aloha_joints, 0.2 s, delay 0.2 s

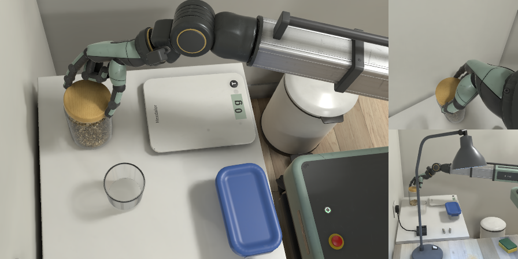R joints 17 92 144 134 18 -42 32, 875 -169 136, 44 47 -76, 74 -68 0, 53, tips 16 1 125, 16 93 126, 6 45 63, -10 43 56. Torso joints 507. Camera 845 260 923, -17 -40 -90, -98 15 12
[0.298, 1.607, 0.144, 0.134, 0.313, -0.733, 0.553, 0.55, 0.016, 0.001, 0.125, 0.016, 0.093, 0.126, 0.006, 0.045, 0.063, -0.010, 0.043, 0.056, 0.507]

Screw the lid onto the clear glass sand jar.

[0.276, 1.616, 0.148, 0.138, 0.203, -0.770, 0.597, 0.40, 0.017, 0.026, 0.124, 0.017, 0.068, 0.126, 0.006, 0.045, 0.063, -0.010, 0.043, 0.055, 0.507]
